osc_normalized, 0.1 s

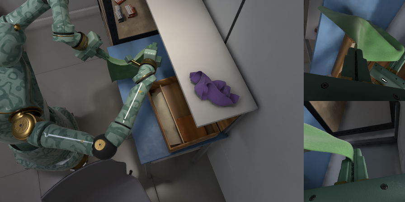R 734 -130 246, 58 76 -29, 18 23 96, 2. L 525 -86 250, 54 -20 -82, 84 5 54, 2. Base. Camera 437 -703 1144, 18 35 -92, 89 -45 0

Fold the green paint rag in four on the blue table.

[0.017, -0.009, -0.004, 0.000, 0.000, 0.000, 0.98, 0.010, -0.007, -0.010, 0.000, 0.000, 0.000, 0.99, 0.000, 0.000, 0.000]
